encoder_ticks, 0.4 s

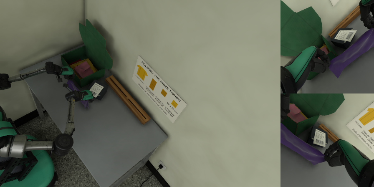R joints 75 37 -85 92 39 -61 63, 594 -100 132, 8 0 -100, 99 7 8, 0, tips 16 46 122, 21 57 125, 5 55 124, -12 52 122, -28 53 109. L joints 35 13 -27 94 11 -77 21, 592 105 137, 9 1 -100, -99 12 -9, 0, tips 16 -48 121, 19 -60 126, 4 -56 124, -12 -52 122, -27 -54 109. Torso joints 312. Base. Camera 131 -797 1534, 48 30 -82, 74 -65 19
2905,2470,1077,3097,2492,1353,2763,0,16,46,122,21,57,125,5,55,124,-12,52,122,-28,53,109,2449,2200,1740,3114,2170,1172,2290,0,16,-48,121,19,-60,126,4,-56,124,-12,-52,122,-27,-54,109,312,0,0,2048

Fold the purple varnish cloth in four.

2875,2503,1073,3175,2358,1363,2855,0,19,69,109,20,39,117,5,49,121,-12,52,122,-28,54,109,2366,2228,1737,3187,2114,1265,2323,0,19,-69,109,20,-40,118,5,-49,121,-12,-53,122,-27,-55,109,312,0,0,2048
